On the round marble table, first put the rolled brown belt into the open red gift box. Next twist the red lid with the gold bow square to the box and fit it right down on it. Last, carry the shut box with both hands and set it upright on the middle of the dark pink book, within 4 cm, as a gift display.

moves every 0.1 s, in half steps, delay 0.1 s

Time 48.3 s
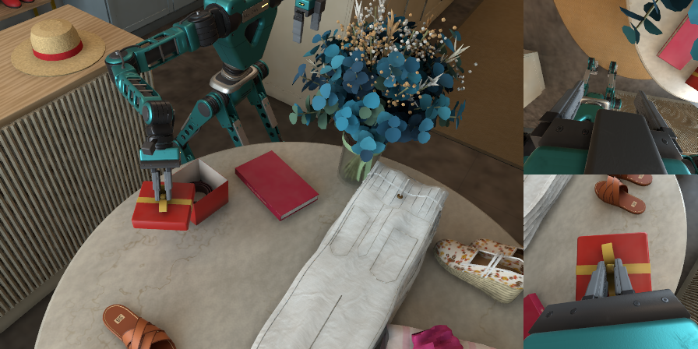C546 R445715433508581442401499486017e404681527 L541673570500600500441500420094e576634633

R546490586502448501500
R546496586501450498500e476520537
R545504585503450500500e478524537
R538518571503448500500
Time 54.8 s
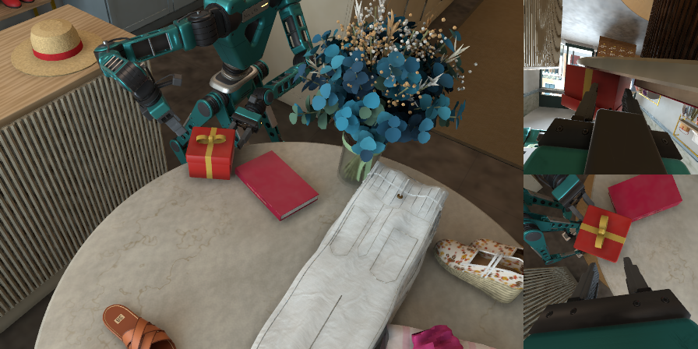C546 R447706489541589520550497413046e393680541 L483748522452531418586500449046e553731627

R503568471492458514500
R507594488493464512500
R511606499494468511500
R515608507495472509500
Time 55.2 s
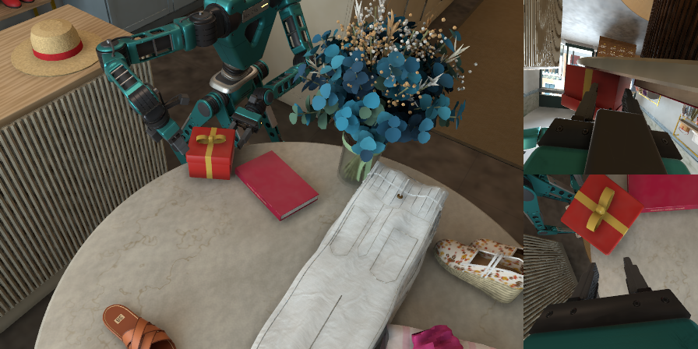C546 R448725485526593525572498431046e397677535 L483748522452531418586500449046e553731627

R517604511495478506500
R513588513496484505500e509504489 Le498500499
R510568510497488503500e509506489
R508542506499492502500
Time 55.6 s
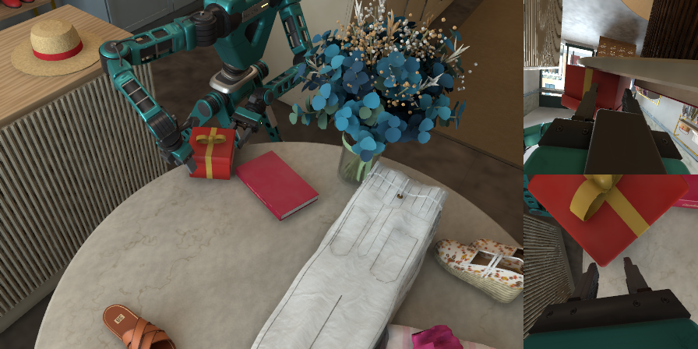C546 R451743488519595526581500441046e399676533 L483748522452531418586500449046e553731627

R505524504499496502500
hold
hold
hold
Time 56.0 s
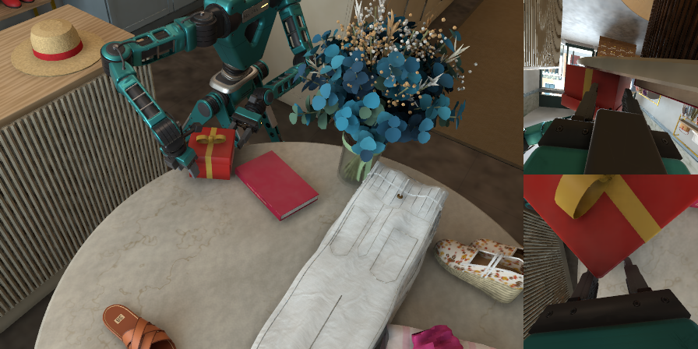C546 R452748488518595526583500444046e400677531 L483748522452531418586500449046e553732627

R503500505 L494502495
R508500509 L490502490
R511500512 L486500489e478504495
R512500510499500502500 L488500490e476506498
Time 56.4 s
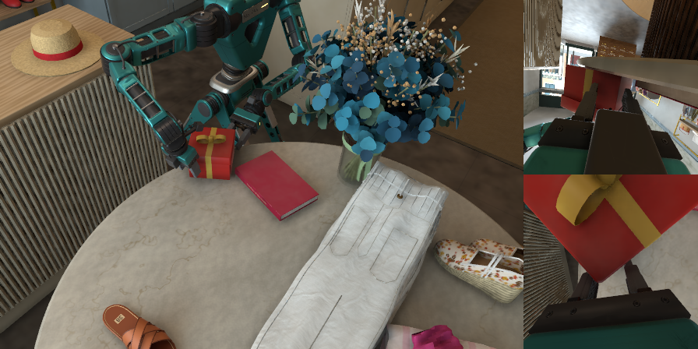C546 R453748490518595526582500443046e400677532 L482748520452531418586500449046e552731626

R509500508 L489500491e480506499
R509498508 L492500494e486506499
R508488509501500498500 L492490494e490502497
R507474508 L491474495e491500495
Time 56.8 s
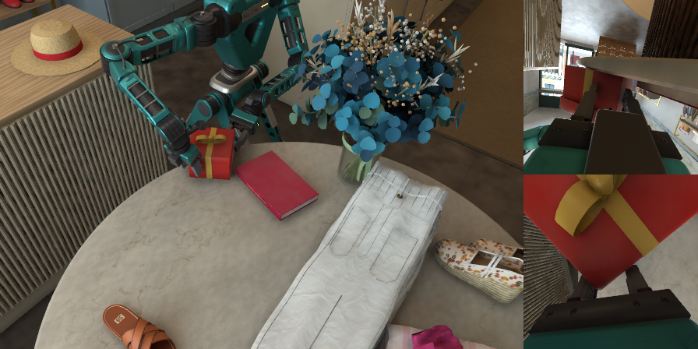C546 R454747491517596524582500443047e399676532 L481748519452531418586500449047e548733626

R511458506503496497500 L493452497499498502500
R517448501503492497500 L497444495499494502500
R531450494504490498500 L509448489499494502500
R546462488504488498500 L524460483500492500500
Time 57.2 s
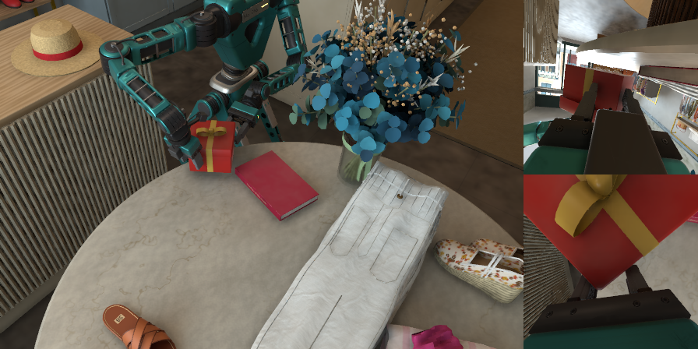C546 R456738490516596524583500445047e399676532 L481739519455531416588500452047e546734626

R566480479503488497500 L544478474500492500500
R582492471503488497500 L558492467499490502500
R593500467504488498500 L568498463497490500500
R596502467504486498500 L573498461498490499500
